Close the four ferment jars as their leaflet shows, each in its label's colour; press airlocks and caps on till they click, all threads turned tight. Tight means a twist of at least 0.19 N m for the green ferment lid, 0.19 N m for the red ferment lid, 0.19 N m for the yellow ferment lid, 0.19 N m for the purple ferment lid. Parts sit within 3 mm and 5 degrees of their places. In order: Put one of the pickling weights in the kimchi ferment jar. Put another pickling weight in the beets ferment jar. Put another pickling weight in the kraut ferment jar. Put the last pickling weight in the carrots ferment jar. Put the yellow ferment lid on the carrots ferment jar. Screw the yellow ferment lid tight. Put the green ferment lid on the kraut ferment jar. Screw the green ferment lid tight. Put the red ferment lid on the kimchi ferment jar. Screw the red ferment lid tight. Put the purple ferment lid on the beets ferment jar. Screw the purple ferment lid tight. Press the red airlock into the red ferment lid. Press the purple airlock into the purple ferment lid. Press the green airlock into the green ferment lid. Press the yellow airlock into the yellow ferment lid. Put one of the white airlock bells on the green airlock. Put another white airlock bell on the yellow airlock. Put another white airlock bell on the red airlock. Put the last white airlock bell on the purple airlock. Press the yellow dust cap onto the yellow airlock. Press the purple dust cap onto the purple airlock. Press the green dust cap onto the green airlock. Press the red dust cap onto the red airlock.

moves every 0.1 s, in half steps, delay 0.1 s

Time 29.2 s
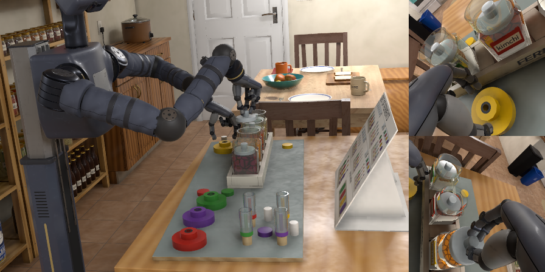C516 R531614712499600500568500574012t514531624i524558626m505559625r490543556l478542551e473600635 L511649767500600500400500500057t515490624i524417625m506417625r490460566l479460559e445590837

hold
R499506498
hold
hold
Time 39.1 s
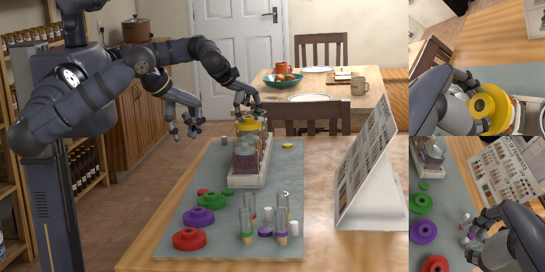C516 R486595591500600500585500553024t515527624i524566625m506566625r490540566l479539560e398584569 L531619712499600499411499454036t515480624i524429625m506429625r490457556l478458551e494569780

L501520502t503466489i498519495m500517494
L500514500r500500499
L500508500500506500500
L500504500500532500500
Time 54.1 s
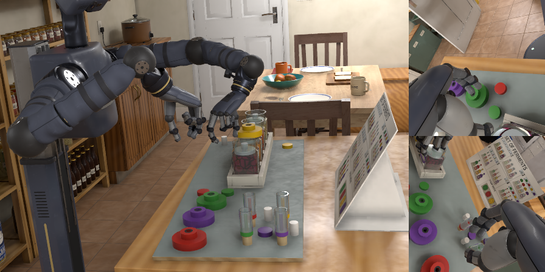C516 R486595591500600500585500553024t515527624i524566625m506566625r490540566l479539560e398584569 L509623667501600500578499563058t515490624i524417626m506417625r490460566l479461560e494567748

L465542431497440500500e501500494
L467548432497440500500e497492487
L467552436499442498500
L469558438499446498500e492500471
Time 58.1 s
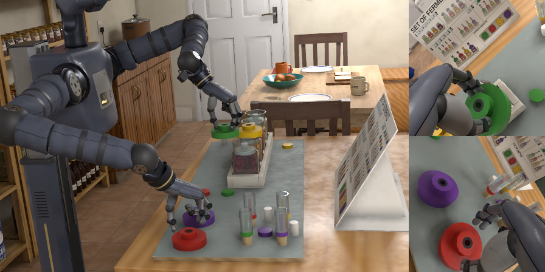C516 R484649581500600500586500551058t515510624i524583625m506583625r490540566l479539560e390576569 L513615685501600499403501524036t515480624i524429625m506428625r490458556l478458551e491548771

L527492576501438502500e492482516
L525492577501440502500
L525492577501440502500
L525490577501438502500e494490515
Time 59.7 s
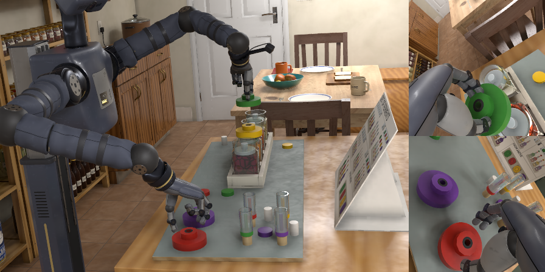C516 R484649581500600500586500551058t515510624i524583625m506583625r490540566l479539560e390576569 L535608752501600500500500400036t515480624i524429625m506428625r490458556l478458551e486543787

L532516592500450500500
L530534583502466499500
L521542562502480499500
L510538533e504514505
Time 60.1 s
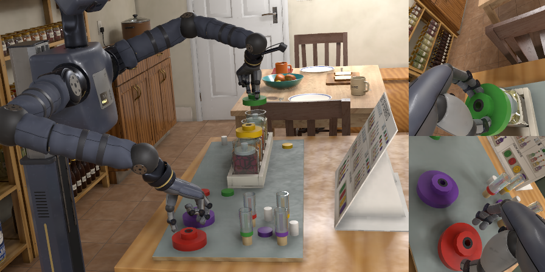C516 R484649581500600500586500551058t515510624i524583625m506583625r490540566l479539560e390576569 L541614770501600500528500404036t515480624i524429625m506428625r490458556l478458551e486549793

L502526509500498500500e503506498
L500510497e503506498
Le502502499
hold
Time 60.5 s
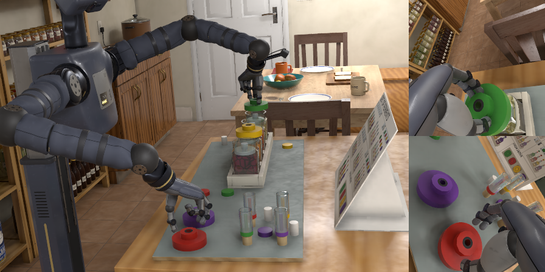C516 R484649581500600500586500551058t515510624i524583625m506583625r490540566l479539560e390576569 L542617771501600500529500404036t515480624i524429625m506428625r490458556l478458551e487550792

hold
L497514502501500502500t501480496i499510498m499509498
L495526504500500503500t502469491i498516496m499514495l501500501
L497528502500500503500t503466489i498517495m499516494
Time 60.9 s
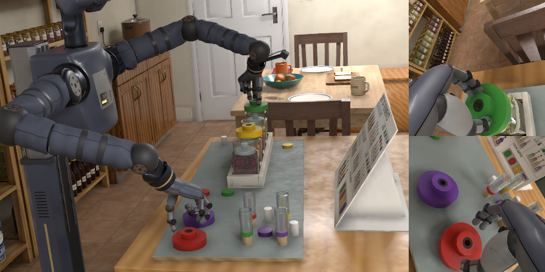C516 R484649581500600500586500551058t515510624i524583625m506583625r490540566l479539560e390576569 L541620771500600500529500404036t515480624i524430625m506428625r490458556l478458551e487552792

L498520501t503465488i498518495m500518494
L500514500
L500508500500504500500i497518495
L500502500500532500500
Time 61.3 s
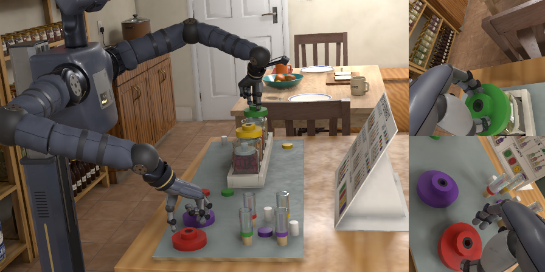C516 R484649581500600500586500551058t515510624i524583625m506583625r490540566l479539560e390576569 L541623771499600500528500404035t515479624i525430625m506429625r490457556l479458551e488553792

L501504502500564500500
L501504502500590500500e470476549
L500504500500604500500
L500504500501610502500e453508583
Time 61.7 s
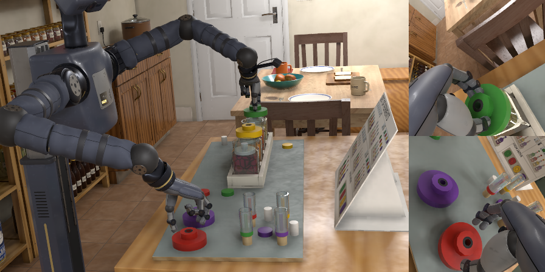C516 R484649581500600500586500551058t515510624i524583625m506583625r490540566l479539560e390576569 L541623771499600501468501405035t515479624i524430625m506429625r490457556l479458551e481549802

L500504500501612502500
L500504500500612500500
L500504500499610498500e433536586
L500504500500608500500
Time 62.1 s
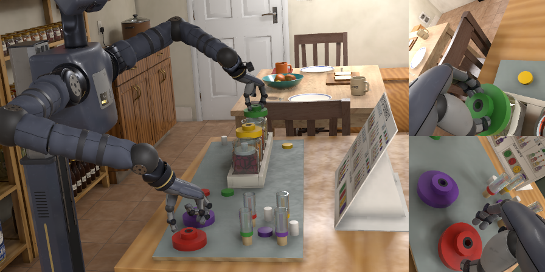C516 R484649581500600500586500551058t515510624i524583625m506583625r490540566l479539560e390576569 L541623771500600502409501459035t515479624i524430625m506429626r490457556l479458551e469555821

L498504501500604500500
L498504501499592498500
L498504501500580500500
L498504501500574500500e481508515
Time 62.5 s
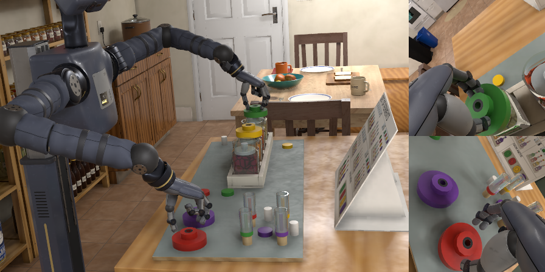C516 R484649581500600500586500551058t515510624i524583625m506583625r490540566l479539560e390576569 L541624771501600502404500527035t515479624i524430625m506429626r490457556l479458551e459560830

L498504501498572501500
L500504503498570501500
L501504502500568500500e507534499
L498504501500572500500e519544492
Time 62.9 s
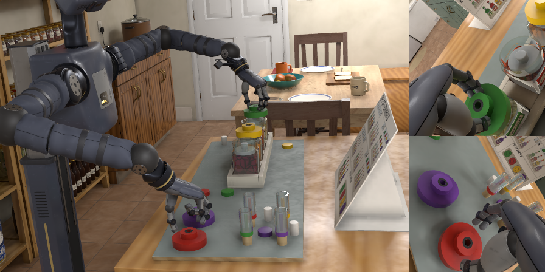C516 R484649581500600500586500551058t515510624i524583625m506583625r490540566l479539560e390576569 L541624771502600502430500571035t515479624i524430625m506429626r490457556l479458551e458564831

L498504501498580501500
L500504503500586503500
L500504503501596502500
L498504501501606502500
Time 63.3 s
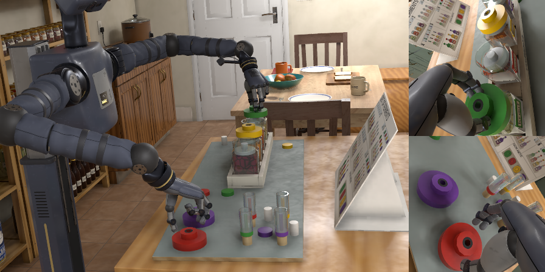C516 R484649581500600500586500551058t515510624i524583625m506583625r490540566l479539560e390576569 L540624771503600501486500599035t515479624i524430625m506429626r490457556l479458551e467570825

L500504503501612502500e579510417
L500504503501612502500
L500504503501612502500
L500504503501610502500e562498395
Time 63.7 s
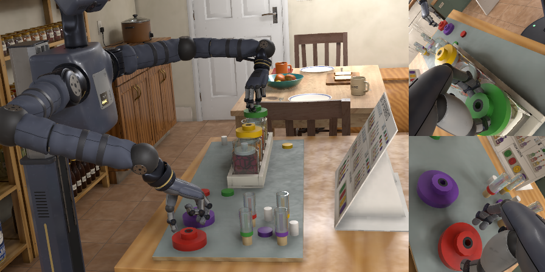C516 R484649581500600500586500551058t515510624i524583625m506583625r490540566l479539560e390576569 L540624771503600498564500577035t515479624i524430625m506429626r490457556l479458551e483572806

L500504500504600502500
L500504500504588502500e532484421
L498504501503574500500e521468443
L498504501503544500500
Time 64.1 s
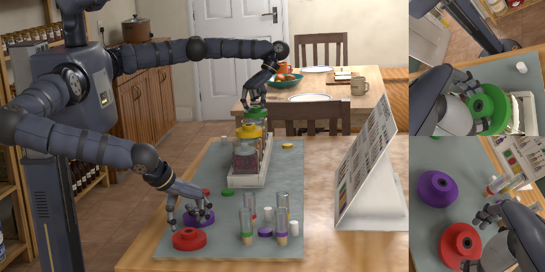C516 R484649581500600500586500551058t515510624i524583625m506583625r490540566l479539560e390576569 L541624771501600498598500521035t515480624i524430625m506429626r490457556l479458551e491568790

hold
hold
L500502503500500500500
hold
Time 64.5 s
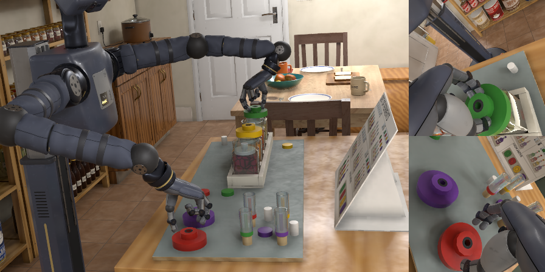C516 R484649581500600500586500551058t515510624i524583625m506583625r490540566l479539560e390576569 L541624771501600498599500515035t515480624i524430625m506429626r490457556l479458551e491567789

hold
Lt502474493i499512497m499512496
L500500500t500492499i500504499m500504499
L500496500503496500500t500501500i500499500m500499500
L502492499504488499500t500502500i499498500m501498500e502490499
L502492499503462500500t500503500i499497500m500497500e493490513
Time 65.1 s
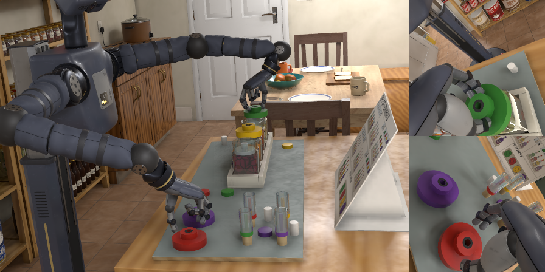C516 R484649581500600500586500551058t515510624i524583625m506583625r490540566l479539560e390576569 L540624771500600499599500517039t515482625i524429625m506428626r490457556l479458551e491566789

L502494499502432499500t500504500i500496500m500496500r500500501
L501498502500408500500t500507500i500491500m500491500r500501504l500502504
L500500503499392498500t500504500i500491500m500493500r500501503l500501503e456492596
L500500503497386500500i500495500m500497500r500503504l501503504
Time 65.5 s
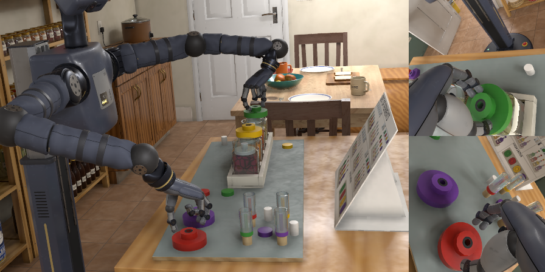C516 R484649581500600500586500551058t515510624i524583625m506583625r490540566l479539560e390576569 L541623771501600501576499565051t515487625i524421626m506420626r490458559l478460554e485565802

L497498500497384500500m500500499r500503504l501502503
L497498500499384498500t500499500i500501500e417484601
L499496498499386498500r500500502l500500502
L499498498496396498500r500499502
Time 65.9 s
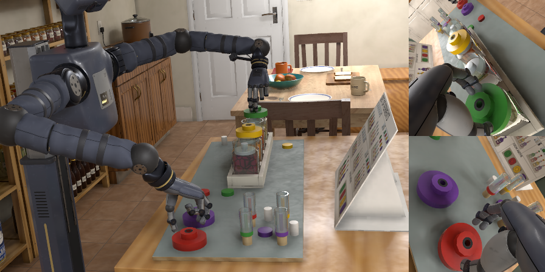C516 R484649581500600500586500551058t515510624i524583625m506583625r490540566l479539560e390576569 L541623771500600502500498600054t515488625i524418626m506419625r490461563l479462557e469562822

L500500500498406497500e439480548
L500500500499414498500l500499501
L499498498499426498500r500499501
L499498498499434498500l500499501
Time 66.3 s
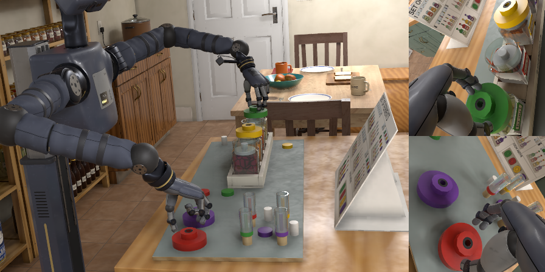C516 R484649581500600500586500551058t515510624i524583625m506583625r490540566l479539560e390576569 L541623771500600501437500577053t515487625i524419626m506419625r490460565l479461559e459558829

L500500500499436498500r500500501
L500500500500434500500e494494502
L500500497500434500500e502518503
L500500500500432500500e512528498
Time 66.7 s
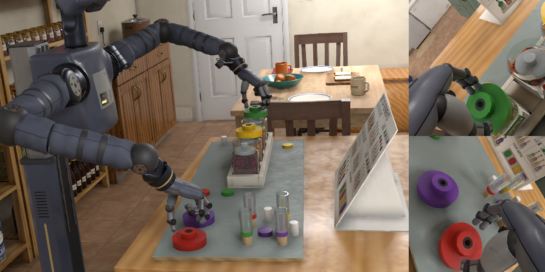C516 R484649581500600500586500551058t515510624i524583625m506583625r490540566l479539560e390576569 L540623771500600501408500539053t515487625i524419626m506419625r490460566l478461559e458557830

L501500502500424500500e523530490
L501500502500406500500e538526477
L502500499499394498500
L503500498499388498500
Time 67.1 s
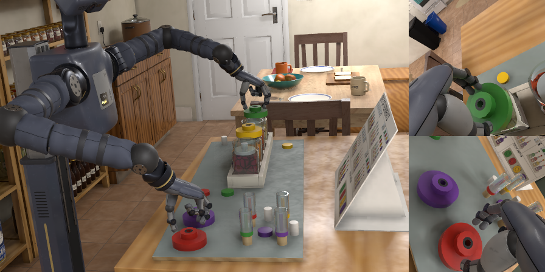C516 R484649581500600500586500551058t515510624i524583625m506583625r490540566l479539560e390576569 L540623771500600500403500478053t515487625i524419626m506419625r490460566l478461559e465561825

L502500499500384500500e575482420
L499500498501384502500e573476409
L500500500501384502500
L500500500500384503500e555500415
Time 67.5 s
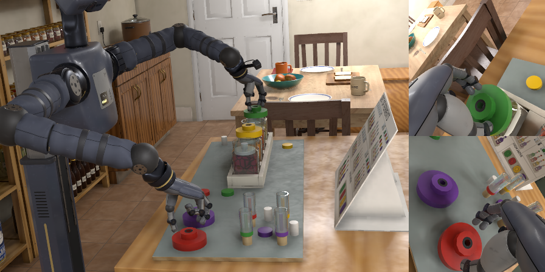C516 R484649581500600500586500551058t515510624i524583625m506583625r490540566l479539560e390576569 L541623771502600500453500412053t515487625i524419626m506419625r490460566l478461559e480559809

L499502498500384503500e546486413
L499500498500384503500e537480415
L499496498501404502500e525484432
L500496500500448500500
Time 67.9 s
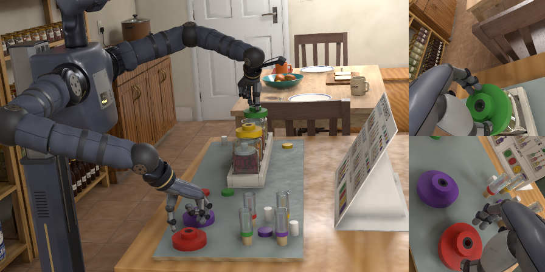C516 R484649581500600500586500551058t515510624i524583625m506583625r490540566l479539560e390576569 L541623771501600500535500406053t515487625i524419626m506419625r490460566l478461559e488556792

L500498500500484500500
hold
hold
L500504500t500493500i500507500m500506500
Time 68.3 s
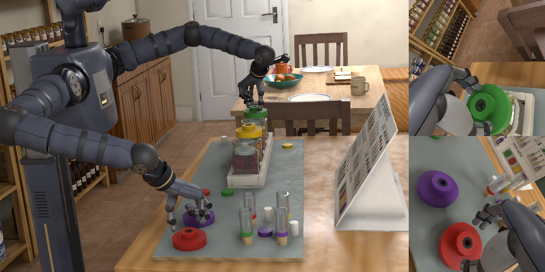C516 R484649581500600500586500551058t515510624i524583625m506583625r490540566l479539560e390576569 L541623771501600500548500412053t515487625i524419626m506419625r490460566l478461559e489556791

L498506501t500488500i500512500m500512500
L498504501t500488500i500512500m500512500
L498502501500506500500t500493500i500512500m500512500
L500502500500532500500t501489497i499505498m500503498r500500499l500500499
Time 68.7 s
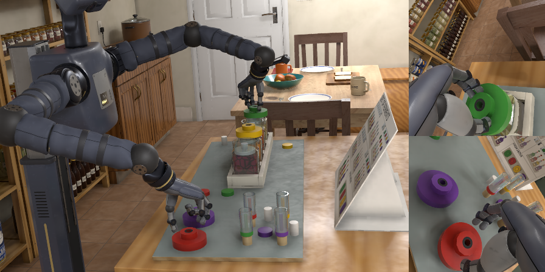C516 R484649581500600500586500551058t515510624i524583625m506583625r490540566l479539560e390576569 L541623771501600500547500412038t515481625i524428626m506428626r490460566l478461559e489556791

L501502502500562500500t502475493i498510497m499507496r500500497l500500497e484478528
L503502500500588500500t503464488i498515495m499512494l501500497
L501502502500604500500t503467489r500500497
L500500503500610500500t503466489i498519495m500515495r500500497l501499498e456480570
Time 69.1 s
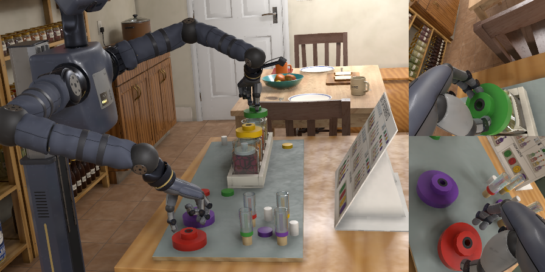C516 R484649581500600500586500551058t515510624i524583625m506583625r490540566l479539560e390576569 L541624771500600500498500400035t515478624i524428626m506429625r490460563l479461557e484552800

L501502502500610500500l501499498e451496577
L500502500500610500500t503466488r500500497l500500498
L500500500500610500500r500500497l500500498
L500500500500610500500
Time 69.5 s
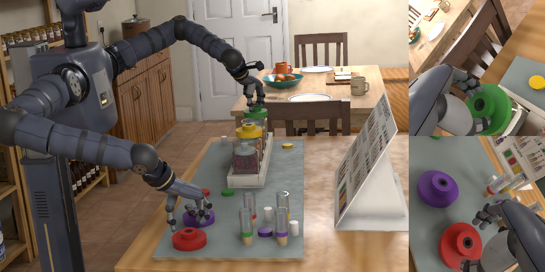C516 R484649581500600500586500551058t515510624i524583625m506583625r490540566l479539560e390576569 L541624771500600500425500434035t515478624i524428626m506429625r490460560l479460554e471553818

L500500500500608500500r500499498l500499498
L500500500499598498500
L500502500499586498500e457516536
L500502500500580500500r499499499l500499499
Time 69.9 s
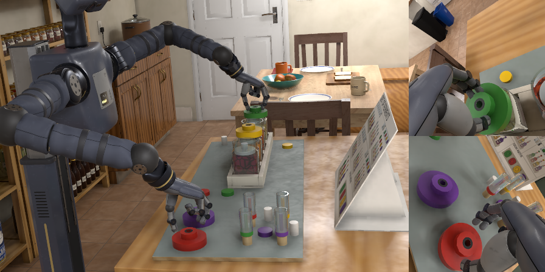C516 R484649581500600500586500551058t515510624i524583625m506583625r490540566l479539560e390576569 L541624771500600500400500504035t515478624i524428626m506429625r490459558l479459552e460558829

L500500500500574500500
L500502500498570501500
L498502501500570500500r500499499e501528504
L498500501500572500500e513538497
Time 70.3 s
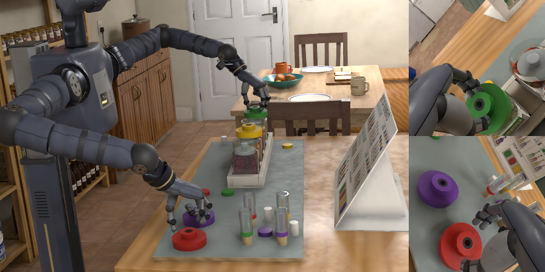C516 R484649581500600500586500551058t515510624i524583625m506583625r490540566l479539560e390576569 L541624771500600500417500556035t515478624i524428626m506429625r490459557l478458551e458562831

L500500500500576500500e521544491
L499500498500582500500e535544480
L497502500500594500500
L498502501500606500500
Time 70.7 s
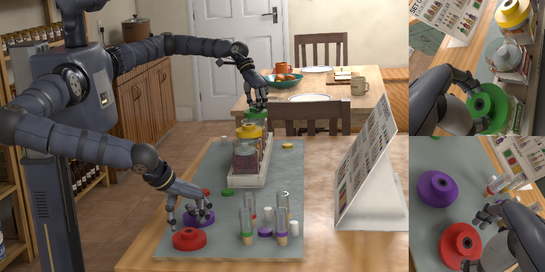C516 R484649581500600500586500551058t515510624i524583625m506583625r490540566l479539560e390575569 L541624771500600500462500592035t515478624i524428626m506429625r490458556l478458551e465570827

L500502500502610499500
L500502500502612499500
Re499500498 L497502500503612500500e575496402
L497502500503608500500
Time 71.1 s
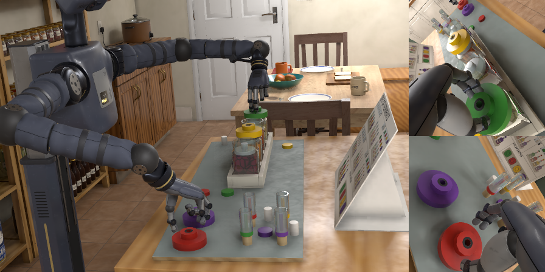C516 R484649581500600500586500551058t515510624i524583625m506583625r490540566l479539560e390576569 L541624771501600499541500591035t515478624i524428626m506429625r490458556l478458551e481572809

L498500501503598500500
L497500502503586500500e536492423
L497500502503572500500t499466488i498520494r500499499
L497500505503558500500e515476455
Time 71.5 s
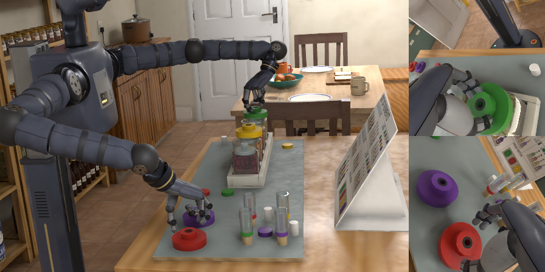C516 R484649581500600500586500551058t515510624i524583625m506583625r490540566l479539560e390576569 L541624770501600499590500544034t521479624i523428626m505431625r490458556l478458551e490571793

L498500507503546500500t494466488e513470464
L498500507504534499500
L498500507502520499500t488466488m502511496e501484492
hold
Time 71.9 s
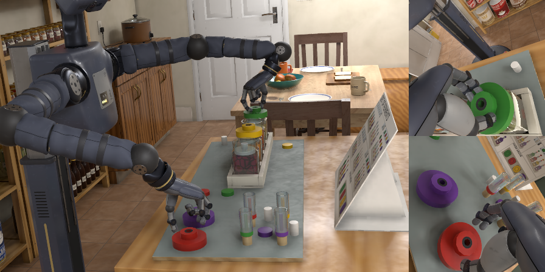C516 R484649581500600500586500551058t515510624i524583625m506583625r490540566l479539560e390576569 L541624770500600499599500517033t526479624i522428625m504433624r490457556l478458551e491567788

Lt484466488i500520495m502509496
Lt483466488
R498504501t500506500i500494500m500495500 Lt490476493i500513497m501506497
R498518504 L498498507t497495499i499503499m501502499
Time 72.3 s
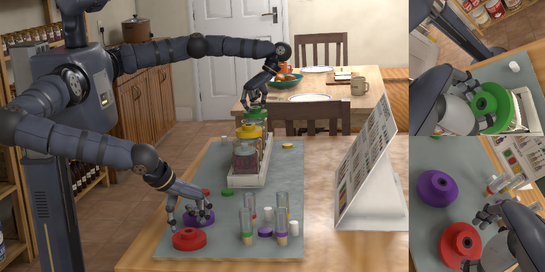C516 R484649581500600500586500551058t515510624i524583625m506583625r490540566l479539560e390576569 L541624770500600498599500517033t526478624i524428626m504433624r490457556l478458551e491567788

R498530504500502500500m500495500 Lt501501500i499499500m500499500
R500524503t500504500i500495500m500495500 Lt500503500i499498500m500498500
R498512501t500504500m500495500 L499494506t500503500i499496500m500496500
Rt500504500i500496500m500495500 L499482506t499505500i499494500m500494500r500500501l500500501e497478500
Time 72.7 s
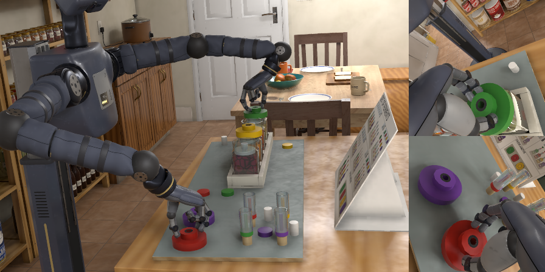C516 R484654581500600500587500550044t515517624i524575625m506576625r490540566l479539560e390579569 L540624770500600499599500515038t526481624i522426625m504430625r490457556l478458551e491566788

Rt500504500i500496500m500495500 L499468506502496499500t494509500i500491500m501488500r500501504l501502503e496468501
R500500500t500499500i500496500m500495500 L493456508502480499500t492506501i501495500m502490501r500503505l501503504
Ri500499500m500501500 L486454514500462500500t492503500r500502506l500501504
Rt500506499i499499500m500498499l500500499 L482462519500448500500t494500500i501500500r500500504l500501503
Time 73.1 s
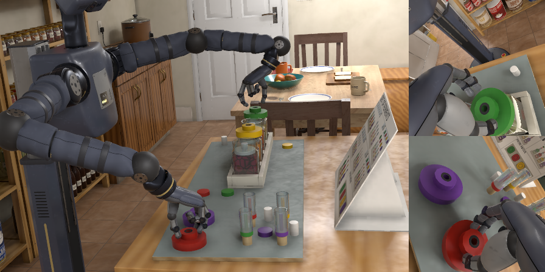C516 R484654581500600500587500550039t515517625i524572625m506572626r490540566l479539560e390579569 L539617772501600500597499525056t520489625i523418626m505418625r490460560l479461555e489560793

R498496501t501514498i499497500m500496499r500500497l501500497 L482472519500442500500m501500500r500500504
R498486501t501518497i499494499m500492498 L482476519500440500500r500500502l500500502e462484568
R497472505i499493498r500500497l501501497 L481476518498442501500r500500502l500500502e454480567
R485454520t501516497i499491498m500490497r500500497l501501497 L479478519498442501500r500500502e449484568
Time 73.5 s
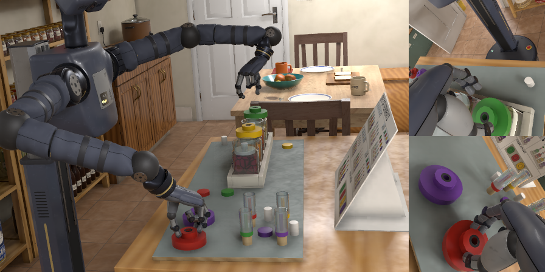C516 R484652582500600500587500550037t515521624i524572626m506573626r490540563l479539557e390576569 L536611776501600501578499563056t516489624i523418626m506418625r490460564l478461557e481556807

R473444537r500500497 L479480522500440500500l501500501e448492569
R465450549r500500497l500500498 L477482523499440498500l501500501
R465464549r500500497l500500498 L477480523497442500500
R475480536 L479480522497442500500
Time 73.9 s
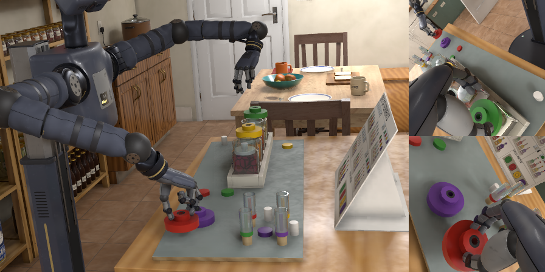C516 R478642590500600500587500550036t515520624i524572625m506572625r490540560l479540554e386559570 L531606780501600500543499590056t516489624i523418626m506418625r490460566l479461559e468555822

R485490520r500501498l500501498 L481482521500440500500
L479482519500440500500
L478482520500442500500
Rr499501499l500501499 L479482522498442501500
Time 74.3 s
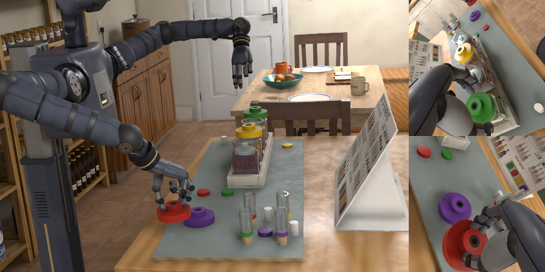C516 R475640593500600500587500550036t515520624i524571625m506572625r490541558l479541552e385556571 L526602785501600500500500600056t516489624i523418626m506418625r490460566l479461559e453558833

L479482522498440501500
L479484522500440500500
Rr500501499 L478484520500444500500
L478484520499450498500
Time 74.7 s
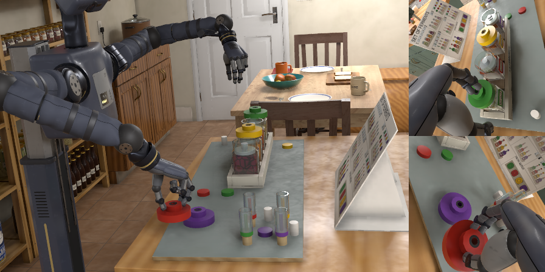C516 R475640593500600500587500550036t515520624i524571625m506572625r490541557l478542551e385556571 L522599789500600500457500590056t516489624i523418626m506418625r490460566l479461559e440564840

L478484520500458500500
L481486521500474500500
L484488515500488500500
L492494509
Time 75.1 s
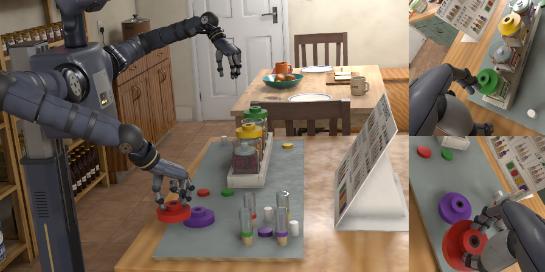C516 R475640593500600500587500550036t515520624i524571625m506572625r490542556l478542551e385556571 L517596794501600500435501576056t516489624i523418626m506418625r490460566l479461559e433569843

L497498502501498502500
L500500500
hold
B500500502
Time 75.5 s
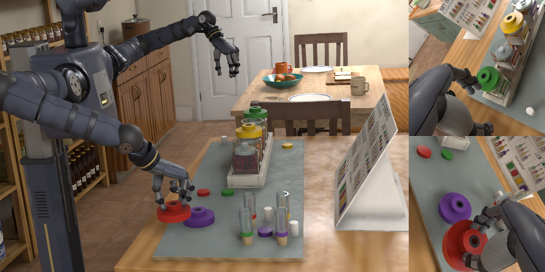C516 R475640593500600500587500550036t515520624i524571625m506572625r490542556l478542551e385556571 L517595794501600501434500575056t516489624i523418626m506418625r490460566l479461559e433569843

B500500511
B500500527
R502498503 L500500503 B500500544
B500500557
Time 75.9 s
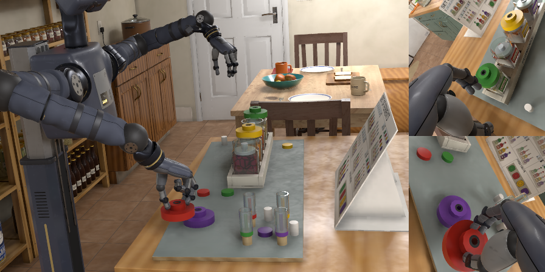C516 R481640598500600500584500554036t515520624i524571625m506572625r490542556l478542551e395556571 L512595800500600501430500571056t516489624i523418626m506418625r490460566l479461559e423569846

L498500504 B500500565
R500500503 L497500502 B501500568
Re503498500 L498500501499500498500 B501500567
L500500500 B500500562
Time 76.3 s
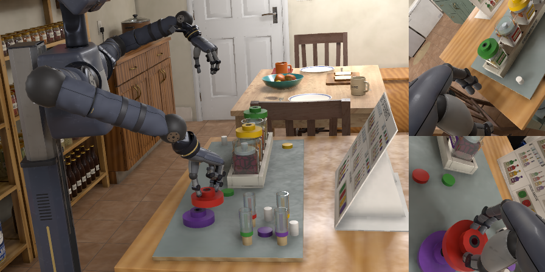C516 R501640619500600500572500570036t515520624i524571625m506572625r490542556l478542551e423556576 L492595824500600500417500556056t516489624i523418626m506418625r490460566l479461559e395569850

B500500552
B500500538
L500498497 B500500521
R499500496t500516497i500493499r500501499 L503498495
